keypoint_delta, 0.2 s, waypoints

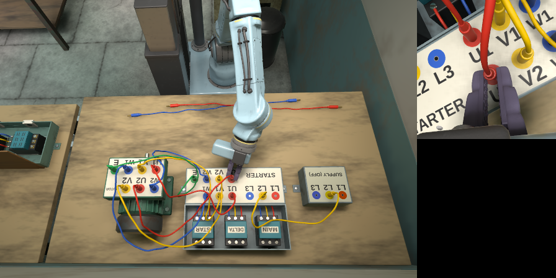R 46 700 190, -23 72 -65, -94 0 33, 10. Base. Camera 779, -4 92 40, 100 4 0

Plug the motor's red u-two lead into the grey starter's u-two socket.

R500497497489504508508504502 B500500500
